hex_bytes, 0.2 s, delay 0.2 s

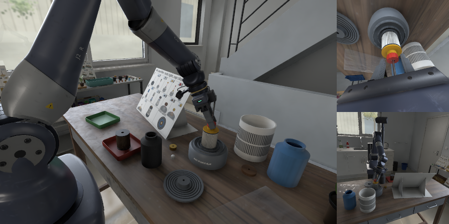R 169 277 549, 45 88 -15, 29 1 96, 44. Base. Camera 438, 1 40 92, 100 -3 0

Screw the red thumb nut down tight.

8008087FF6DE8035C59A3800800800
